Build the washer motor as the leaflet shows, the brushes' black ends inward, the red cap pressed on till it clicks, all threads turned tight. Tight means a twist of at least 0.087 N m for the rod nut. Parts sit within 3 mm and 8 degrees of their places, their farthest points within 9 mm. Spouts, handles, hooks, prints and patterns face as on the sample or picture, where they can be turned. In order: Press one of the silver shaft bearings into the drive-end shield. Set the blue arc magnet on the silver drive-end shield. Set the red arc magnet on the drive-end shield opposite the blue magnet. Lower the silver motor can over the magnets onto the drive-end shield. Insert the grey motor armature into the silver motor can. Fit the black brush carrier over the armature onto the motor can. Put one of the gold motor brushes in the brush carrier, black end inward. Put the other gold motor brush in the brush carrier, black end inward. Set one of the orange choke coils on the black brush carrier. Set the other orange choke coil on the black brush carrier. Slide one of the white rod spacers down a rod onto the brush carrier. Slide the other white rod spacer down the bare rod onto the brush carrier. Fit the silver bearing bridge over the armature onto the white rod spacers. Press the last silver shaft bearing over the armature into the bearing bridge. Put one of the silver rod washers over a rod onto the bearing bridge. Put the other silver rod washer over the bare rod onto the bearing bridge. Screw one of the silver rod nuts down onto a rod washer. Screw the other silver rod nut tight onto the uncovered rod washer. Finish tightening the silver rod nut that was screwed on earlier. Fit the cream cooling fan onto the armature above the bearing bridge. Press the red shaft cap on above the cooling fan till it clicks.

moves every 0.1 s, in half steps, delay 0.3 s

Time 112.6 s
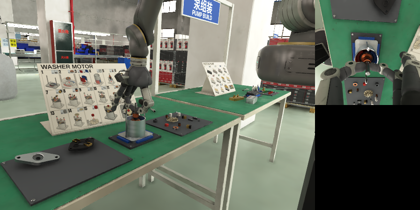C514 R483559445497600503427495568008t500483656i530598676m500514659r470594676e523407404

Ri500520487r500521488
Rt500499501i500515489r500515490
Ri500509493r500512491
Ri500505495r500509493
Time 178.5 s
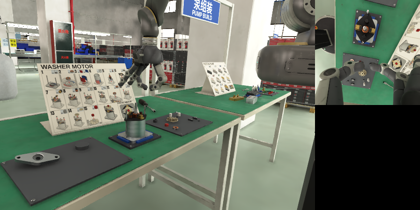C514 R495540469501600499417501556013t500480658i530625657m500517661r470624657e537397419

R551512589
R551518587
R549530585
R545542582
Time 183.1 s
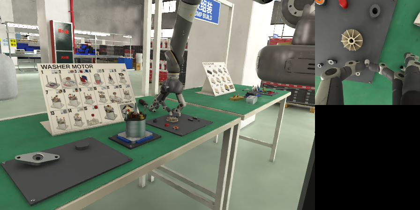C514 R523576517500600500417500556006t500483658i530606671m500513660r470608670e541427462

R482406465498502498500r500495502
R475414449
R466426436
R462442424498502498500
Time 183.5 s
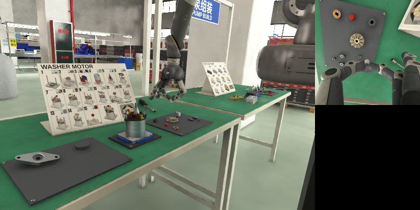C514 R521557514500600500418499557006t500483659i530601674m500512660r470600674e543413453

R457458414
R455476410
R453488409
R453496407498502498500
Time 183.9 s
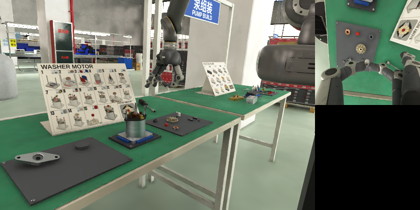C514 R514541501500600500418500558006t500483659i530600675m500512660r470596676e544401439

R453502407
R452508405
R453510409e477500449
R459518416498502498500
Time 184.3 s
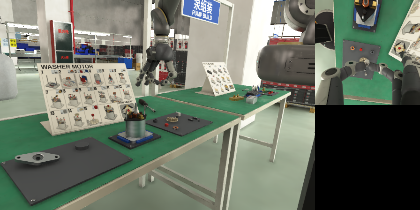C514 R504537480501600499419501559006t500483659i530600675m500512660r470596676e542395426

R464526428
R477536453
R489540479
R496530494
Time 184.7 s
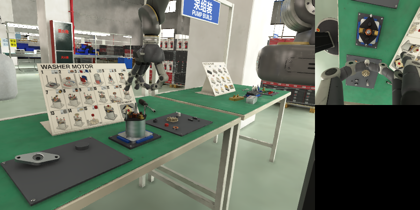C514 R494540460502600499420502559006t500483659i530600675m500512660r470596676e537395415

R500518498
R500508500
hold
R500500500
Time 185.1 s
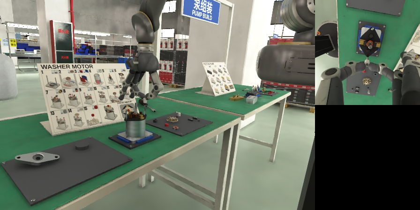C514 R491547454503600498420503560006t500483659i530600675m500512660r470596676e532399414

hold
hold
R500504500
R500510500
R500512500500500498500
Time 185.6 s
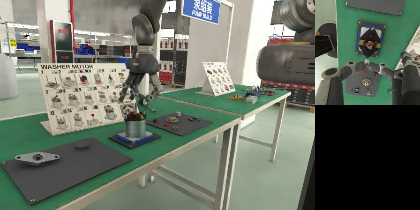C514 R491548454502600498420503559006t500483659i530600675m500512660r470596676e532400415

R500510500
R500510500
R500512500
R500512500
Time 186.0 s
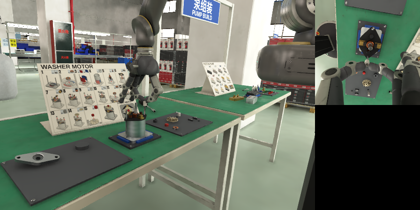C514 R491550454503600498420503559006t500483659i530600675m500512660r470596676e531401415

R500512500
R500510500
R500510500
R500512500
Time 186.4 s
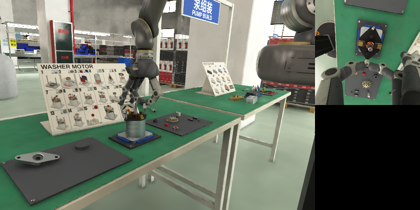C514 R491552454503600498420504560006t500483659i530600675m500512660r470596676e529402416

R500512500
R500512500
R502510500
R500510500
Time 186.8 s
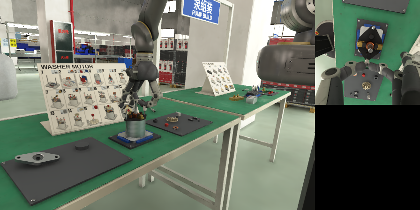C514 R491555454503600498420504559006t500483659i530600675m500512660r470596676e528404417

R500510500
R500512500
R500510500
R500506500
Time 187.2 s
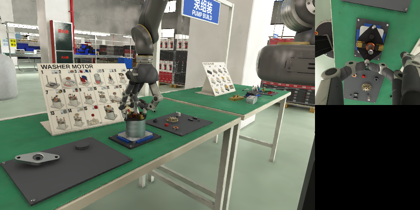C514 R491557454503600498420504559006t500483659i530600675m500512660r470596676e527405418

hold
hold
R500502500
R500500500t500507496m500492496r500499501
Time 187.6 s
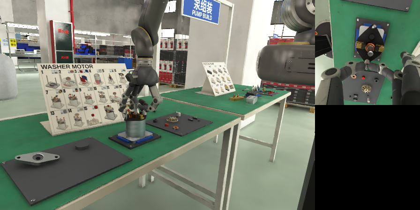C514 R491559454503600498420503560006t500483659i530600675m500512660r470596676e526406418

R500498500t500502499m500497499r500499500
Rt500499500m500501500r500500499
Rt500497500m500502500r500501500
Rt500496500m500504500r500501500
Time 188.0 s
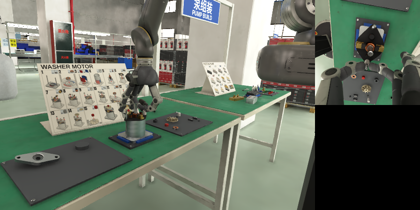C514 R491559454503600498420503559006t500483659i530600675m500513660r470596676e526406418

Ri500503498m500505500r500504498
Rt500498500i500514491r500515491
Rt500500499i500515490r500517490
Ri500516489r500517490
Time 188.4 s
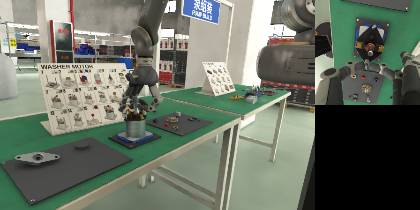C514 R491559454503600498420503559011t500481659i530600675m500515661r470596676e526406418

Ri500514490r500512492
R502498500i500510492r500510492
R502488500i500507495r500509493
R500476500
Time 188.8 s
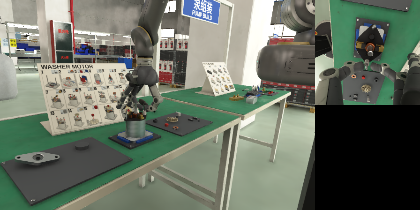C514 R491559454503600498420503559014t500480658i530616664m500518660r470614665e526406418

R502460502
R507446512
R524450539i500501499
R544464568
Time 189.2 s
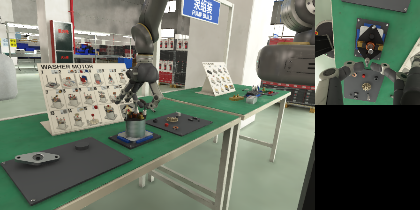C514 R491555454503600498420503559014t500480658i530624657m500518660r470624657e528404417

R553478585
R555486587500500502500
R555492585
R555496585
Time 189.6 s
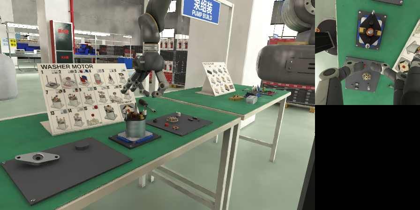C514 R498546464503600498420503559014t500480658i530623658m500518660r470625657e535398419

R555500587
R555502587
R555504585502500502500
R557512585e517520549
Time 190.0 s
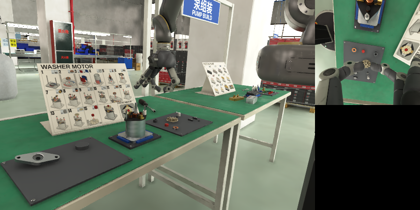C514 R510544483502600498420502559014t500480658i530623658m500518660r470625657e541398430

R555522583
R551532581
R546546573502500502500
R544558566
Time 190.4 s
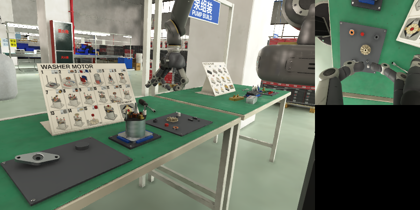C514 R522546502501600499419502559014t500480658i530623658m500518660r470625657e545401442

R533568550
R520574533
R511566517
R506552508
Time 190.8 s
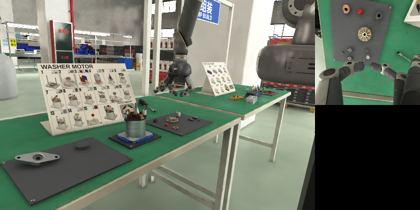C514 R532557518501600499419501559014t500480658i530623658m500518660r470624657e549411455

R500534502
R500522500
hold
hold
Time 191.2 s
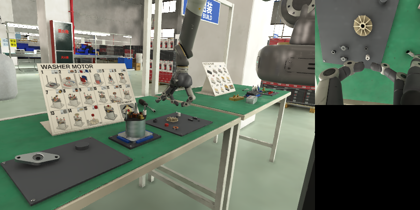C514 R534570522500600499419501559014t500480658i530623658m500518660r470624657e548422464

hold
hold
R500508500
R500514500
R498522500502502502500
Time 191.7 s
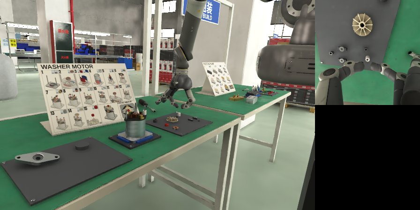C514 R534572522500600500419500559014t500480658i530623658m500518660r470624657e548424465

R498524500
R500522500500500500500
R498518500
R500512500
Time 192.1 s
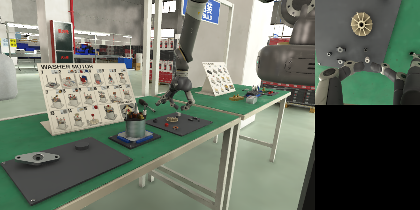C514 R534575522500600500420500560014t500480658i530623658m500518660r470624657e548425466

R500506500
hold
hold
Rt500504500m500495499
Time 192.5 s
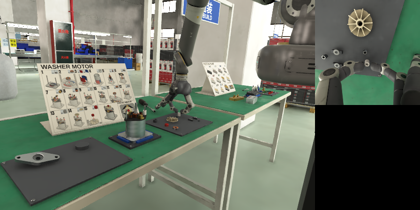C514 R534579522500600500420500560014t500480658i530623658m500518660r470624657e548429468

Rt500505500
R500502500m500495500
Rt500504500m500495500
Rt500504500m500495500
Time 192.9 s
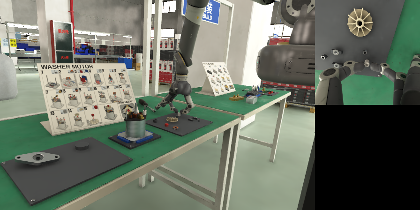C514 R534580522500600500420500560011t500481658i530623658m500516660r470624657e548429468

Rt500501499i500501499m500497498
Rt500502498i500498502m500496497r500497503
Ri500497503r500495504
Rt500504497i500496503m500494497r500494505
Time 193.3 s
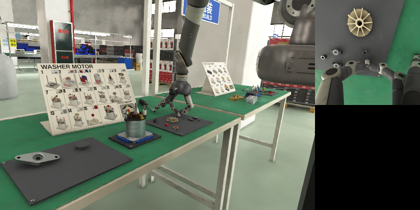C514 R534580522500600500420500560005t500484659i530623658m500513661r470624657e548429468

Rt500505498i500495504m500493497r500495504
Ri500495504m500492497r500498502
R500500500t500506497i500493505m500491496r500499501
R500494498
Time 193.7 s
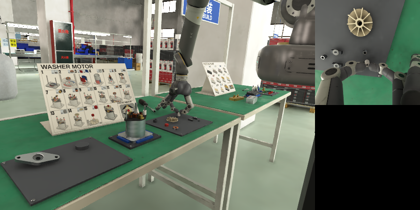C514 R534580522500600500420500560006t500484658i530619662m500513660r470616664e548429468

R500484498t500507496i500494504m500490495r500498502
R500466500i500493505m500489494r500497502
R498448498i500492505r500496503
R493428490t500508495i500493504m500488493r500495503
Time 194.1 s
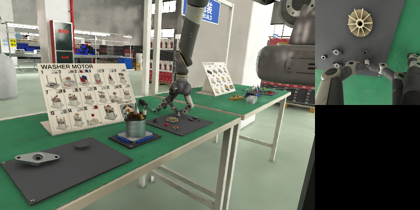C514 R534579522500600500420500560005t500484658i530612667m500513660r470615666e548428468

R489414485
R482410473i500496502m500488494
R474414461i500495503r500495503
R465424450498500498500i500495503r500494503
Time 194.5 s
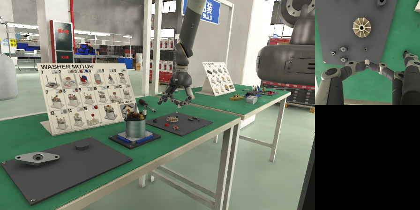C514 R533566520499600500420499560005t500484658i530604672m500512660r470609669e549420463

R458434438e484452433
R452446431r500496502
R448456425r500495502
R446468423
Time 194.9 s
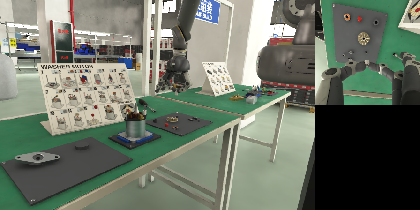C514 R527548511500600500420499560005t500484658i530599675m500512660r470603673e549406451

R443478421498500498500r500495502
R441486419
R441490417
R443496417
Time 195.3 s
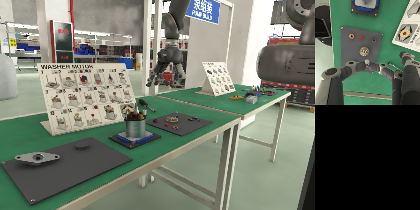C514 R515539495500600500420500560005t500484658i530598676m500512660r470598675e546398436

R443500417498500498500
R441502417
R441502417
R443504417
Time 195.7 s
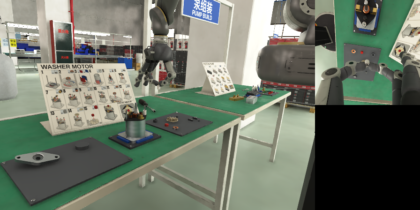C514 R502537476501600500420501560005t500484658i530598676m500512660r470596676e542395425

R443506417
R441508417498498500500
R443512419
R448518427
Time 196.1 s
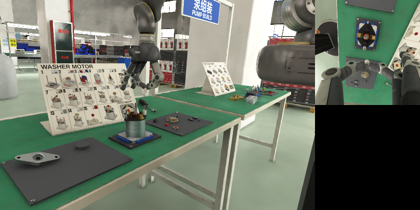C514 R490538458502600499420502560005t500484658i530598676m500512660r470596676e538395415

R456522436
R472530458500500500500
R485536479
R496530494
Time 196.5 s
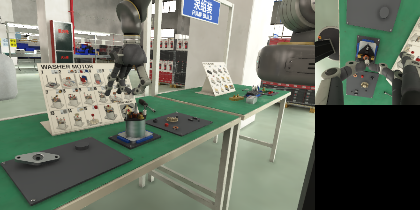C514 R478541441502600498419502559005t500484658i530598676m500512660r470596676e532398407

R498518500
R500508500
hold
hold
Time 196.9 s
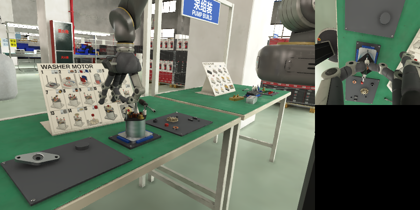C514 R475548436502600499420503559005t500484658i530598676m500512660r470596676e527402405

hold
R502504502
R502508502
R500512502
R500512500
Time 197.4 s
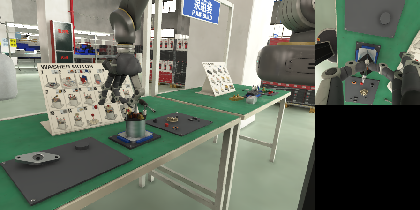C514 R475548436502600499420502559005t500484658i530598676m500512660r470596676e527403405

R500510500e492508494
R500510500
R500512500
R500512500
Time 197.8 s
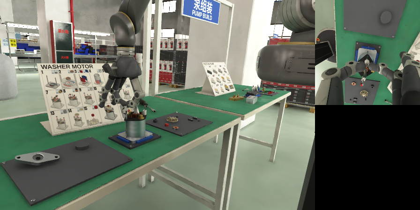C514 R475551437502600498419503559005t500484658i530598676m500512660r470596676e525404406

R500510500
R500510500
R500510500
R500512500
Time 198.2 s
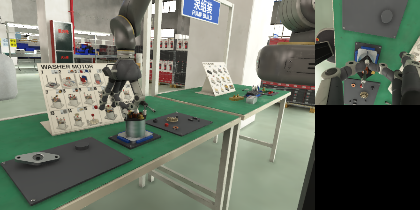C514 R475553437502600498419503559005t500484658i530598676m500512660r470596676e524406405

R500512500
R500510500
R500510502
R500510502
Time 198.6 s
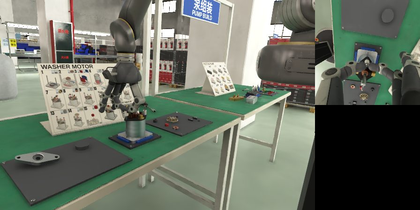C514 R475556436502600499419503559005t500484658i530598676m500512660r470596676e523407406

R500512500
R500510500
R500506500
hold
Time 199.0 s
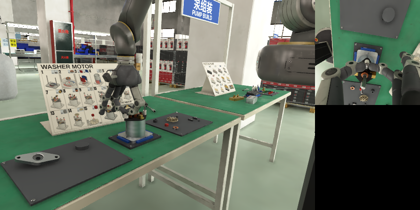C514 R475558437502600498420503559005t500484658i530598676m500512660r470596676e522408406

hold
Rt500504498m500494497
Rt500501500m500499500
Rt500498500m500501500
Rt500497500m500503500
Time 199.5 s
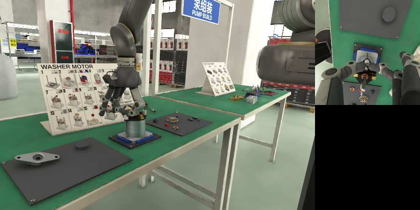C514 R475559436502600499419502559005t500484658i530598676m500512660r470596676e521409407

Rt500495500m500505500
hold
Rt500499500i500512493m500503500r500513493
Ri500516491r500520489
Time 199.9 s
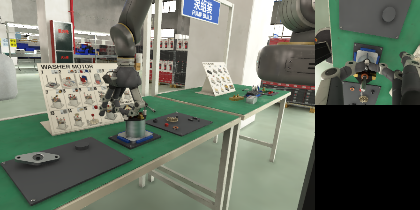C514 R475559437502600499419502559007t500482658i530598676m500513660r470596676e521409407

Ri500516490r500520488
Ri500513491r500516489
R500492500i500510492r500510492
R500482500i500509492r500507494
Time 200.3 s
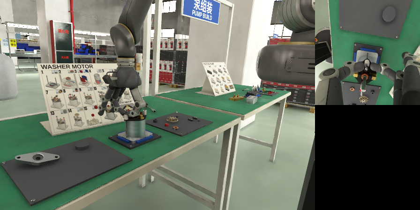C514 R475559437502600499420502559014t500480658i530606671m500517660r470606671e521409407

R498466498t500492500m500508500r500504496
R496450496500502500500t500484501m500516500
R477446481500508500500i500508493r500504496
R447456455500512500500r500503497
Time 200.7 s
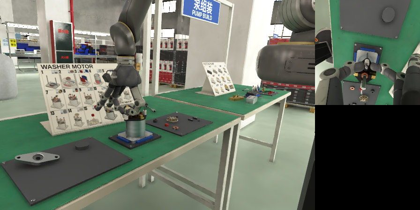C514 R475557436502600498420502559014t500480658i530619662m500517660r470622659e522408406

R426470438500516500500i500505496
R420484430502518500500i500502498
R420492430502520500500t500499499r500503497
R418496431500520502500
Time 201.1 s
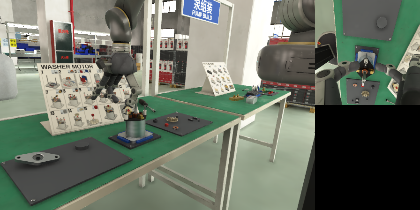C514 R469547432501600498423502564042t500466659i530623659m500532660r470621661e525404401

R418500433500520502500r500503497
R420502432500520502500r500503497
R420510430500520502500r500506494
R422520432500520502500
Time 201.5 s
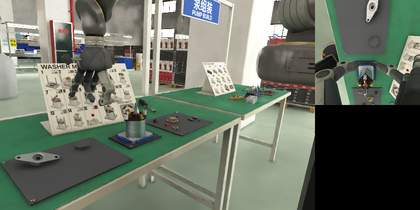C514 R451544416501600499433501575046t500464658i530625657m500533660r470619662e519410390

R424534436500520502500
R431550442500520502500
R443564451500518502500
R458572466500516502500
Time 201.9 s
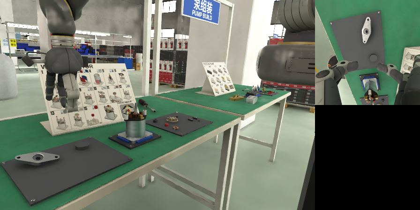C514 R433547401501600499446501584046t500464658i530625657m500533660r470618663e512423381

R473570480500514502500
R485562491500510504500
R494546498500506504500
R498530500500504502500
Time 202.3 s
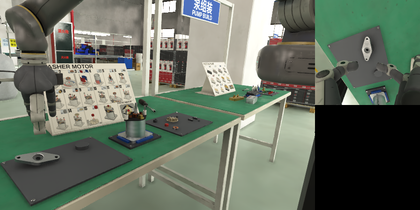C514 R421560390501600500459501591046t500464658i530625657m500533660r470619662e505442377

R500516502
R500506502
hold
hold
